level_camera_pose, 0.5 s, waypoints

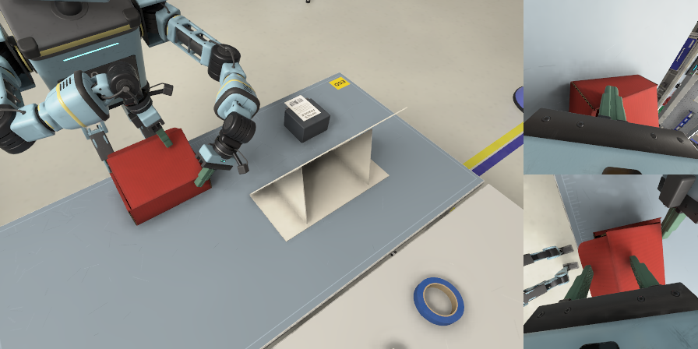R -289 726 695, 25 97 1, 55 -13 -82, 66. L -180 806 587, -58 74 -34, -60 -67 -43, 0. Base. Camera 879, 0 80 61, 100 0 0
R428681424525597501555487418066 L455702397442574466440433457000 B500500500

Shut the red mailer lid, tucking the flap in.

R430683421542587475550455426046 L455702397442574466440433456000
